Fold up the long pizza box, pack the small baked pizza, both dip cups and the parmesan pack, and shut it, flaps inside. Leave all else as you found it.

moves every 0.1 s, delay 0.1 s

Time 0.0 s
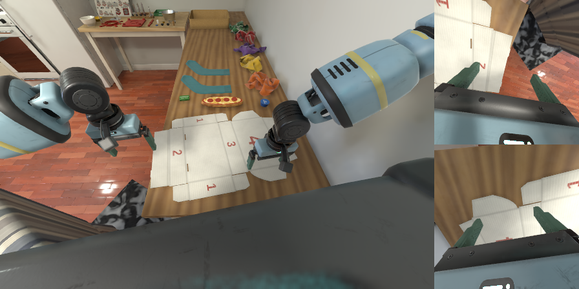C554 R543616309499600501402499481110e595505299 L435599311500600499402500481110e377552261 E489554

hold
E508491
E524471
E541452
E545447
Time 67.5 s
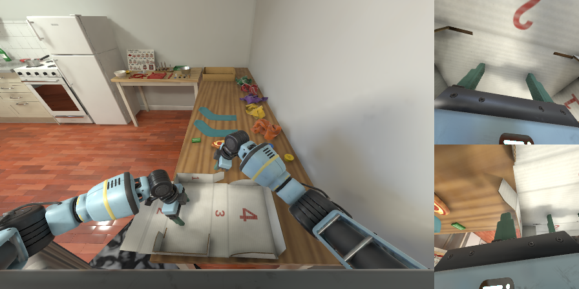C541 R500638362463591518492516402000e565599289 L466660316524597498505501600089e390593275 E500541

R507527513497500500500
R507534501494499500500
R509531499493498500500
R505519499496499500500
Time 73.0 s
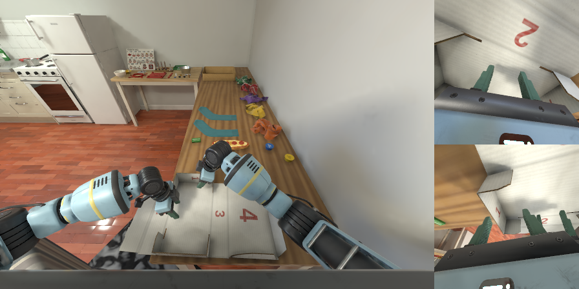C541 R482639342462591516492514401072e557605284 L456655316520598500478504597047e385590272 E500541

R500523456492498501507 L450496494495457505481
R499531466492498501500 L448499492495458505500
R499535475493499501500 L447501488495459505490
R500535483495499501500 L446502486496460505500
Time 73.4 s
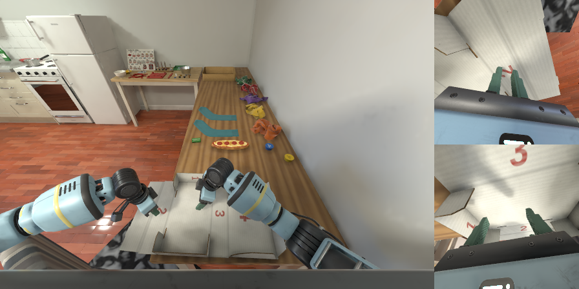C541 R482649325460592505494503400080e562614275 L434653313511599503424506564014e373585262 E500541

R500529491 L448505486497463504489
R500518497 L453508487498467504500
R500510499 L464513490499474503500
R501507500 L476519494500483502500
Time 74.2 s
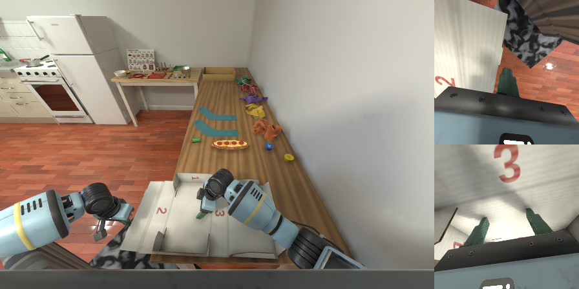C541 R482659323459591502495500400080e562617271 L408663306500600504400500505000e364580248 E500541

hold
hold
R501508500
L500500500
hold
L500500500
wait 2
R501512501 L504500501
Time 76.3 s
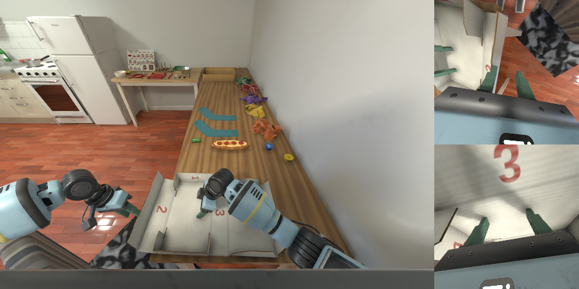C541 R482659323459591502496500400080e562617271 L424641306540592501408539505053e360571245 E500541

L524508500499501475513
L527512500499501477500
L531510499499501479500
L535506498499501484500
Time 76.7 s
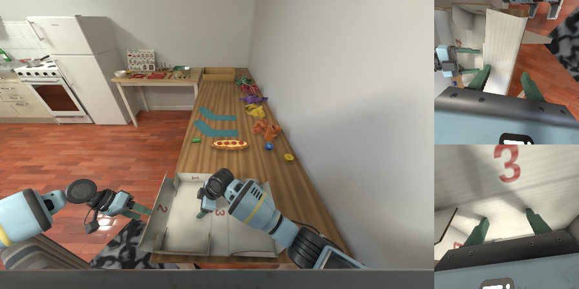C541 R482659323459591502496500400080e562617271 L436644306568573500427568505066e361577244 E500541

L536503497499501491496
L533500497500500499500
L528498498500500506491
L524498500500501513500
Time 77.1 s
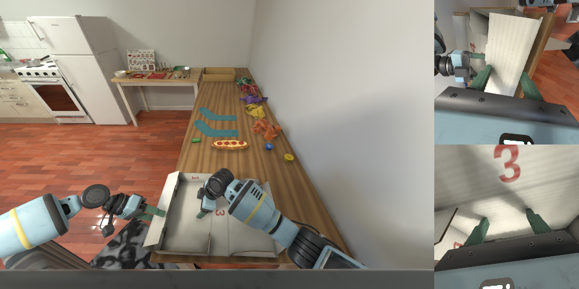C541 R482659323459591502496500400080e562617272 L447644305572570500430572504058e364582246 E500541

L520501500500501517497e509502523
L513503501501500519500
L506504501501499520500
L502506501501499521500
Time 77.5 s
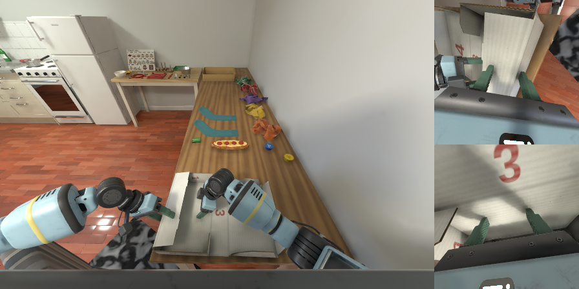C541 R482659323459591502496500400080e562617271 L454644304552586500415552505055e367583254 E500541

L502508502501500521500
L501511502501500520500
L500512502501500518500
L500510502500500512500
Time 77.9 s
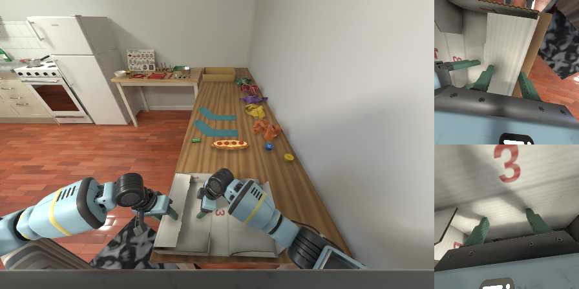C541 R482659323459591502496500400080e562617272 L455646304522598503403522506054e376587265 E500541

hold
hold
hold
R500497502500501499485 L497509501500499506493
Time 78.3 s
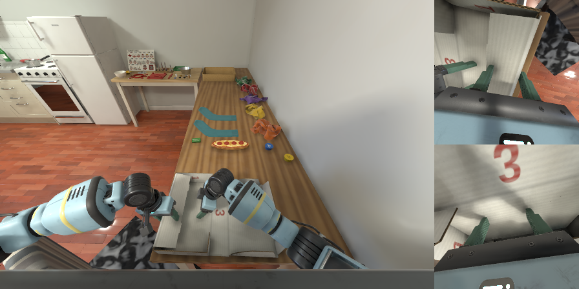C541 R482659323459591502496500400080e562617272 L455647304518598502402518506055e377588267 E500541

R498478504500501499468 L496513501501498510485
R491460511501500498500 L495515501501499511500
R485457515501499497468 L495515500501500510490
R477466516500499497500 L495519499500500508494
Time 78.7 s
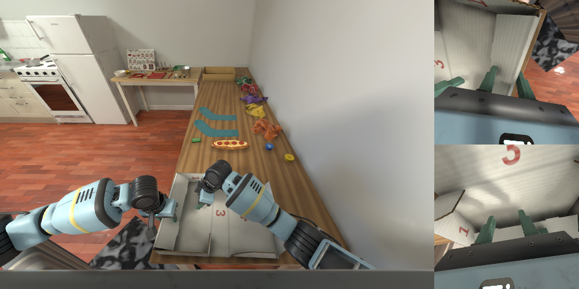C541 R479646327461592502496501400036e558612277 L453650304504600504400504504037e381590269 E500541

R471476517499500497486 L496523499
R464485516499500497500 L496526499499500502500
R461492513500500498500 L497526498499500502497
R474498507e481481511 L498521498
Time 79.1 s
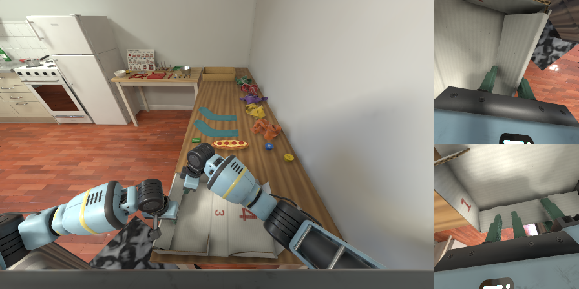C541 R464638333465594501496500400022e542601284 L453656305501600504400501504041e383592269 E500541

Re503486513
Re513487514 L499511498
Re513486513 L500507498500500500493
Re511484513
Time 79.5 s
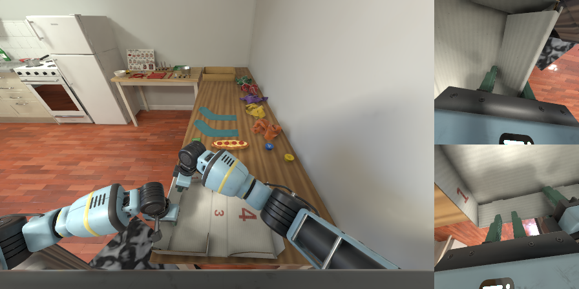C541 R462637333465594502496500400022e544596288 L452658304500600504400500505040e384593269 E500541

R500502499e510484513
Re509482513
R495502500499500500490e500482510 L500505499499500500492
R478502505e475480504 L499505499499500500495
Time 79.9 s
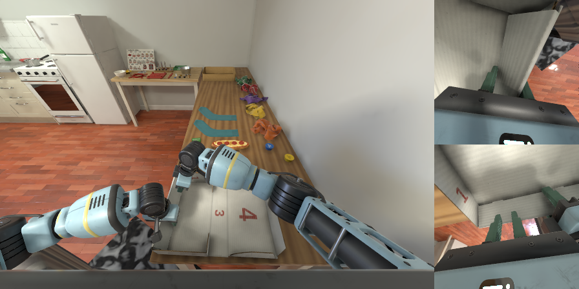C541 R462638333465594502495500400022e548589294 L452659304501600504400500504036e383593268 E500541

R465502508500499499500e455481496 L497505499500500500490
R474502505 L495504499500500501490
R491502501 L494503499499500501490
L494501500499500501490
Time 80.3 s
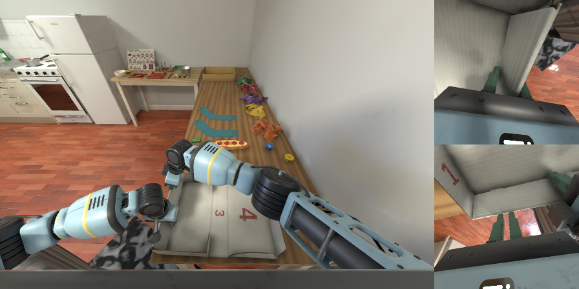C541 R452638336466594502496500400012e536581294 L452660304501600504400501504031e384593268 E500541

R501501500 L494500500500500501490
R500507500 L495499500500500501490
R499512499 L497499500500500500490
R500513499 L498500500500500500490
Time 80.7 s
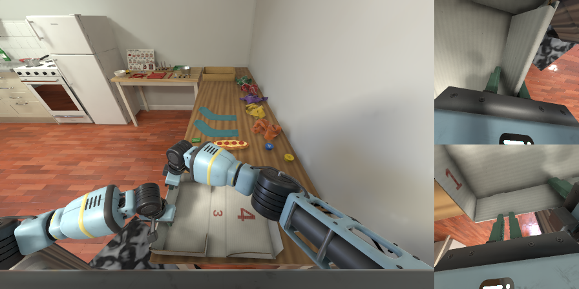C541 R452640336466594502496500400012e535582293 L449659304500600503400500505026e382592267 E500541

R501512500 L500500500500500500490
R501511500 L500501500500499500490
R501511499 L500500500500500500490
L500499500500500501490
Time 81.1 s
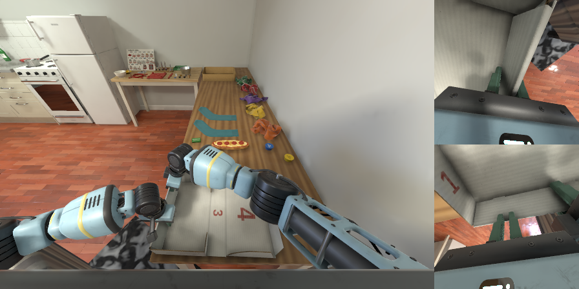C541 R451643336465594502496501400012e534583293 L449660304501600503400501504023e381592267 E500541

R502510500 L500499500500500501490
hold
hold
L501498500499500501490
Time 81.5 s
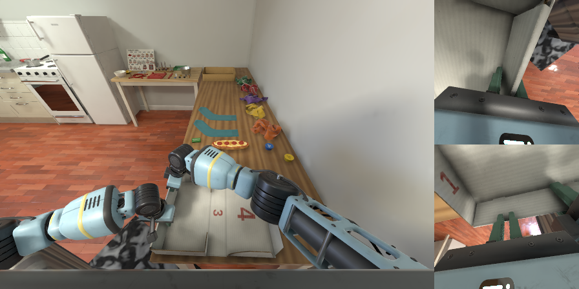C541 R452643336464593502497501400012e535584293 L448660304501600504400501504020e381592267 E500541

R501510500
L501498500499501500491
L501498500500501500491
L501498500500501500492
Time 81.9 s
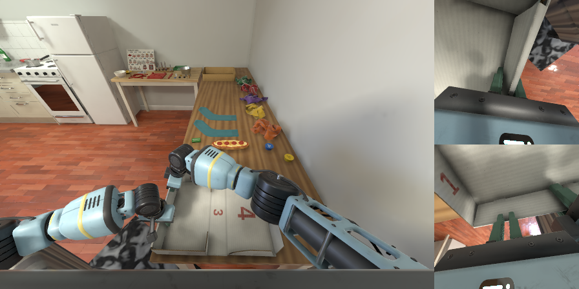C541 R452643336464593502497501400012e535584293 L448660304501600504400501504015e381592267 E500541

L501498500499500501492
L502498500499500501493
L502498500500501500495
L502498500500502500495
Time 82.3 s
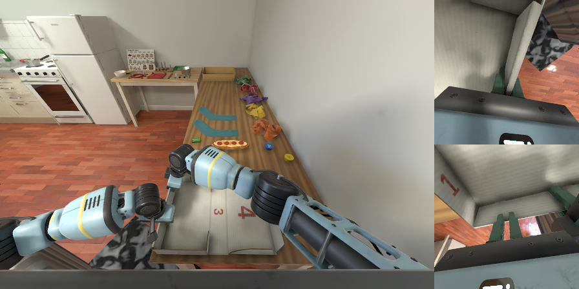C541 R452643336465594502497500400012e535584293 L448660304500600504400500503009e381592267 E500541

L502498500500501500495
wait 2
R499512500
R499515500 L502498500499502500505
R500518500
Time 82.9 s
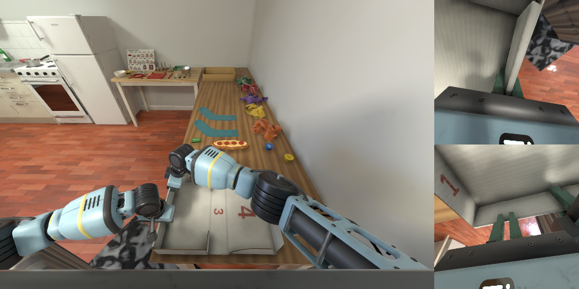C541 R452643336464593502497500400012e535584293 L448660304500600504400500503009e381592267 E500541

R500520500 L502499500
L503498500
hold
R501520500 L503497500500501500500
